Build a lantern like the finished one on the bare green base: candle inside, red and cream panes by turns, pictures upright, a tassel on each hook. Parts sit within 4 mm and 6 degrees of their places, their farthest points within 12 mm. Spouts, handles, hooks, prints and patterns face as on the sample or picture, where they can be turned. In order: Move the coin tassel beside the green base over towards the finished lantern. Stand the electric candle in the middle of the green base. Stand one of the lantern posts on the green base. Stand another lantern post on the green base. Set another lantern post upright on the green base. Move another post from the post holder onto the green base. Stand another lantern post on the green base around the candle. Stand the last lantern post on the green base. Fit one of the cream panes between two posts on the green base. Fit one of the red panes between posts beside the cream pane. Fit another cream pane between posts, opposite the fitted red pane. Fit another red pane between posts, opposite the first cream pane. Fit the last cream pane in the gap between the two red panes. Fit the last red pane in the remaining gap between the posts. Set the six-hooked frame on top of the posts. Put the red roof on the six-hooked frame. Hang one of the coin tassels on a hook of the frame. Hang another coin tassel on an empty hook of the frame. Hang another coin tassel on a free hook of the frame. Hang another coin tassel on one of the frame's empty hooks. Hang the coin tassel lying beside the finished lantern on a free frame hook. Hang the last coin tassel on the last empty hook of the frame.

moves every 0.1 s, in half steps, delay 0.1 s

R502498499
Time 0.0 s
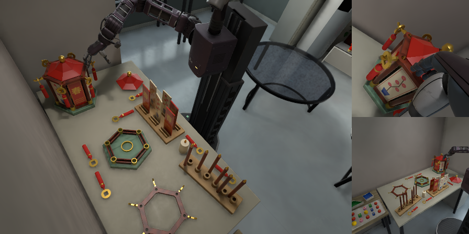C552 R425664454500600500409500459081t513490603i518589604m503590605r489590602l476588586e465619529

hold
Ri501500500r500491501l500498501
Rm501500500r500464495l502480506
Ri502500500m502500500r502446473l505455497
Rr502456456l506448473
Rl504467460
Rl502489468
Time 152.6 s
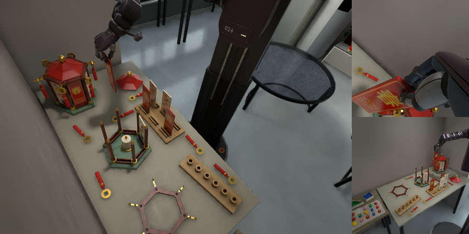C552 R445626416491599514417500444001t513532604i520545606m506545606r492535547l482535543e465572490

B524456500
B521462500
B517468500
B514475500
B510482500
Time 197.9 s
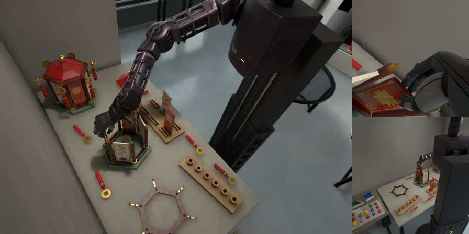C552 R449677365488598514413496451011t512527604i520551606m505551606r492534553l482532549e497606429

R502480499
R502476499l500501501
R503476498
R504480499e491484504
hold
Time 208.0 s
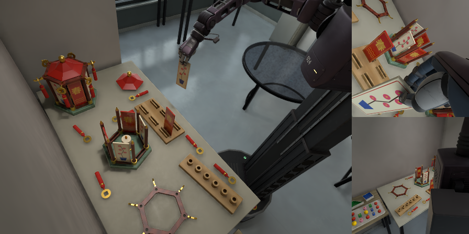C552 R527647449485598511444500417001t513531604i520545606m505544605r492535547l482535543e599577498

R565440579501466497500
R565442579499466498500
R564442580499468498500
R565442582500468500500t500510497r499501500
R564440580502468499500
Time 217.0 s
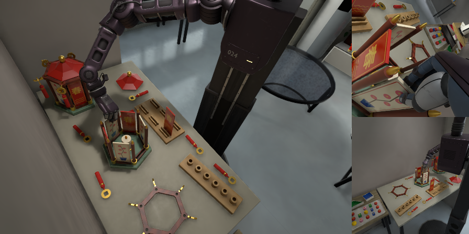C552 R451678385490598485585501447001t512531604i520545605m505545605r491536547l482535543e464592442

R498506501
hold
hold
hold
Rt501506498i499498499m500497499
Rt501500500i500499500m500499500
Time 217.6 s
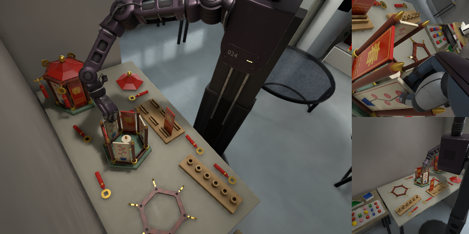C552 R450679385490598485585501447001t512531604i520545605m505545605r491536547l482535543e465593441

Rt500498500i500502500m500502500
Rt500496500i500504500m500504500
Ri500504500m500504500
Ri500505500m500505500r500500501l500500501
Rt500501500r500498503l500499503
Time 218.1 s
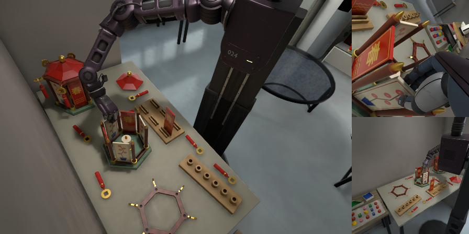C552 R450679385490598486585501447008t512527604i520548606m505548606r491536547l482535543e465593441

Rt500501500r500498505l500499502
R503496501r500500504l501498504
R503492501r500500502l500499502
R503488501r500500502
R502486499l500500501
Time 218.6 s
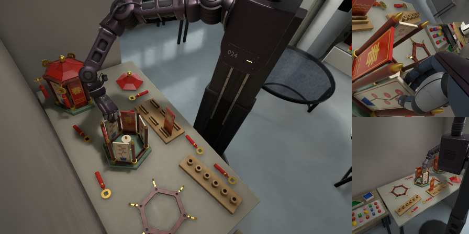C552 R450679385490598486585501447011t512528604i520551606m505551606r491535552l482533547e465593441

R502484499r500500502
R502484499t501500500r500500502l501500501
R503482501l501500501
R503480501l500500501
R503478501r500499501l500500501
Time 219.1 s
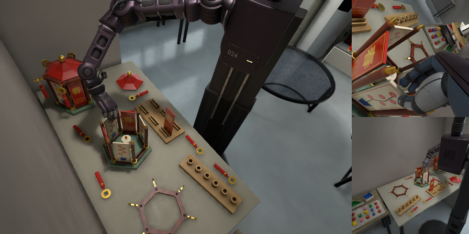C552 R450675385490598486585501447011t513527604i520551606m505551606r491534554l482533548e464591443

R502476499l500500501
R502480499
hold
Rl501500501
hold
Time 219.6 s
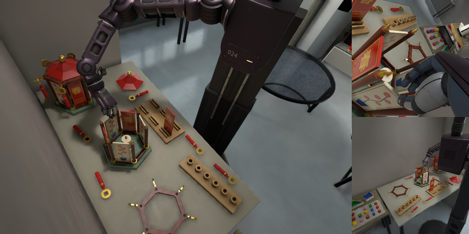C552 R450671385490598486585501447011t513527604i520551606m505551606r491533556l482533549e464589445

hold
hold
hold
R517498496500494500500t500495500i500504500m500504500
R533498495500486500500i500505500m500505500
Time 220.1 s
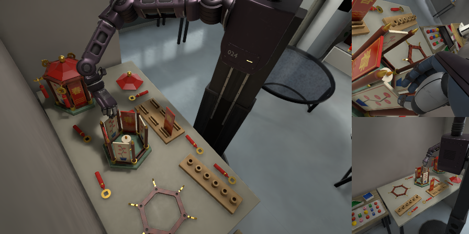C552 R450671385490598485585501447011t513527604i520551606m505552606r491533556l482533550e464589445

R555496492500474500500t500495500e497492495
R569496492500466500500e497490495
R579496492500460500500e497494492
R583496497502458499500
R580496501502458499500
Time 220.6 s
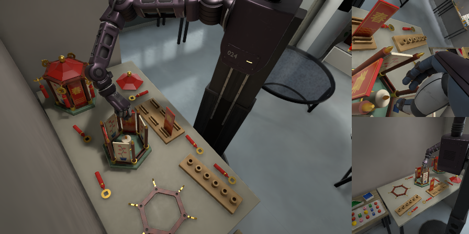C552 R463670384493598484594501467021t513522604i520556606m505556606r491533556l482533550e464587444

R581498506500458500500
R579498510500458500500
R577496514500460500500
R574496517500460500500
R575496522502458499500
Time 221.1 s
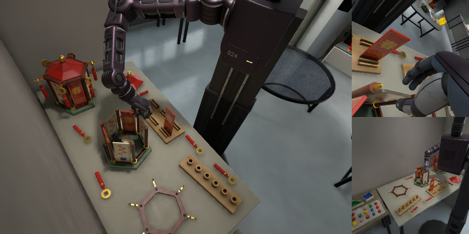C552 R484670386500598483600501506022t513522604i520556606m505556606r491533556l482533550e463587442

R573498526502458499500e498500487
R573498530502458499500e497496485
R571496534499460498500
R572496539499460498500
R570498542500460500500
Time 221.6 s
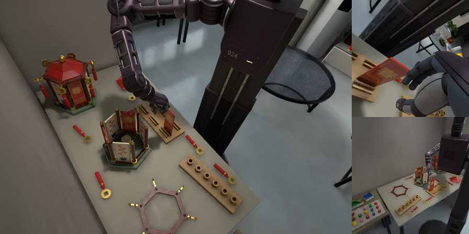C552 R502669393506598484591501541022t513522604i520556606m505556606r491533556l482533550e463588439

R565502543502460499500
R547510531502472499500
R528518517500484500500
R512516507
hold
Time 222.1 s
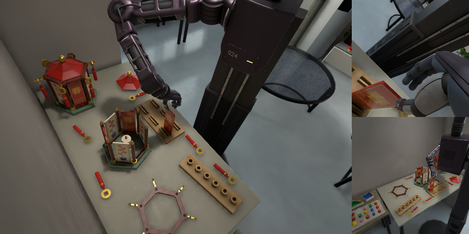C552 R514671401510598486579501562022t513522604i520556606m505556606r491533556l482533550e463591436

hold
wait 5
R503500498
hold
hold
hold
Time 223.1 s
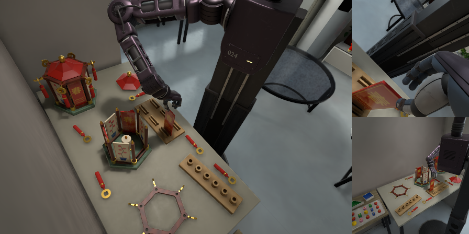C552 R514672400510598486579501562022t513522604i520556606m505556606r491533556l482533550e463591435

R500506500
R500516500
R500528500502500499500
R500534500
R500532500
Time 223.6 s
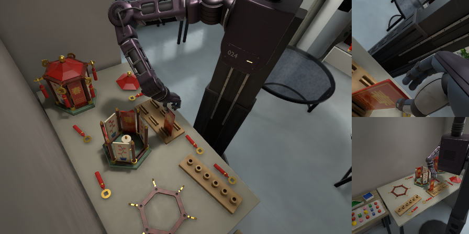C552 R514675401510598486579500562022t513522604i520556606m505556606r491533556l482533550e464593434

R503524501t500506500i500494500m500494500
R503514501
R503506501i500494500m500494500
Rt500505500i500494500m500494500
Rt500504500i500494500m500494500
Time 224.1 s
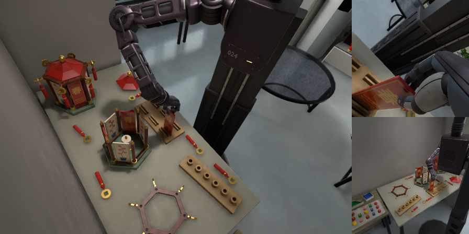C552 R513680401511599486579500562011t513527604i520551606m505551606r491533556l482533550e465596433

Rt500504500i500494499m500494499
Rt500505500i500494499m500494499
Rt500503499i499498499m500498499
Rt501508497i499497499m500497498r500501498l500500499
R502500499t501512495i498496498m500496497r500500497l500500498
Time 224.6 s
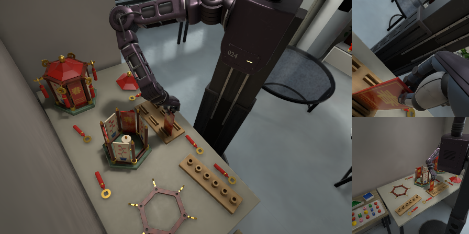C552 R513680401511598486579500562002t513530605i520545606m505545606r491533556l482533550e465596433

Rt501511496i499495498
Ri499494498m499495498r500500498l501500498
Rt501510497r500500498l501500498
Rr500500498
Rr500500498l500500498
hold
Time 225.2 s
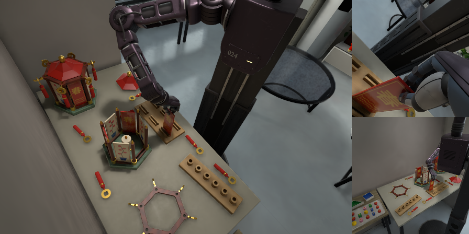C552 R513680401511598486579500562001t513531604i520545606m505545606r492533551l483533546e465596433

Rt501511496r500500498l500500498
hold
R502492499
R502480499r500501498l500501499
R501458497
R499434496500504500500e492464517
R493426483500514500500
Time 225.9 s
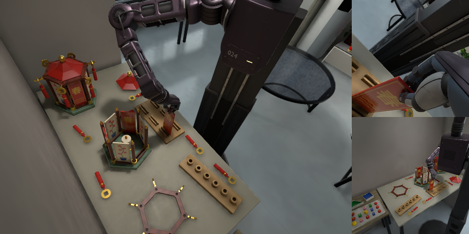C552 R513676401511598486579500561001t513531604i520545606m505545606r492534548l482534544e464594434

R486438468502526499500
R480460456502536499500r500501499l500501499
R478482450502540499500
R477494448499542498500
R478502450499542498500
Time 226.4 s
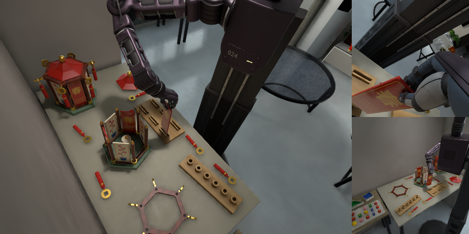C552 R509664393508599485591499542001t513531604i520545606m505545606r492535547l482535543e463587438

R479504451500540500500r499501500
R480504453500540500500
R480504453500540500500
R479504454499542498500e499498496
R480502453499540498500
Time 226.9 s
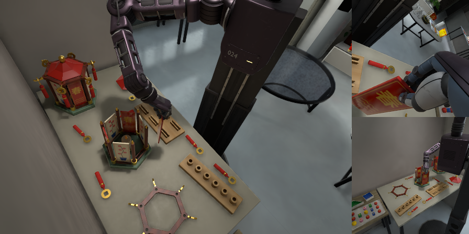C552 R503665381503599483600498508001t513531604i520545606m505545606r491536547l482535543e463588437

R479502451500540500500
R479504451500540500500
R478504452500542500500
R473506456500542500500
R468510459500540500500
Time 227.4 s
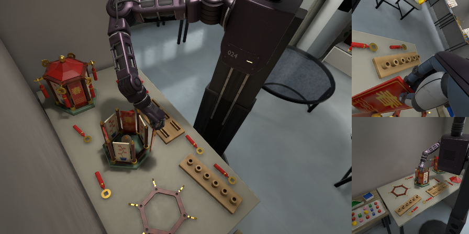C552 R497666369498599483596497473001t513531604i520545606m505545606r491536547l482535543e463589434

R460518469499536498500
R452522486499528498500
R452524501500518500500
R463520510
R481512511
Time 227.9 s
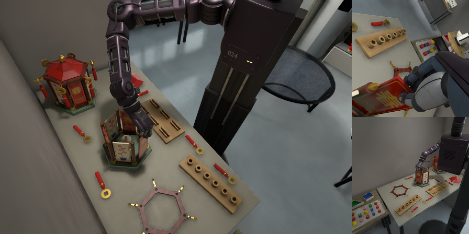C552 R486670363495599484585496448001t513531604i520545606m505545606r491536547l482535543e463591434

R493504507
hold
hold
hold
R503500498
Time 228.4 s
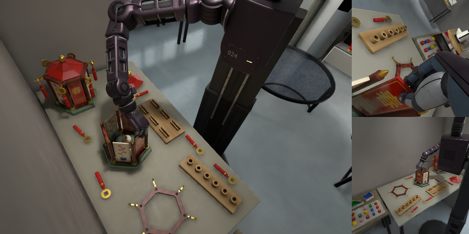C552 R483672364494599484585496448001t513531604i520545606m505545606r491536547l482535543e464592435

R505500497498500501500
R508500497
R509498496
R508500497e498494494
hold
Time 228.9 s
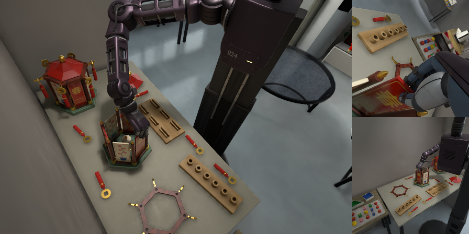C552 R484672364494598484585496448001t513531604i520545606m505545606r491536547l482535543e464592435

R503504501
R503508501
R503510501
R503510501
R503510501
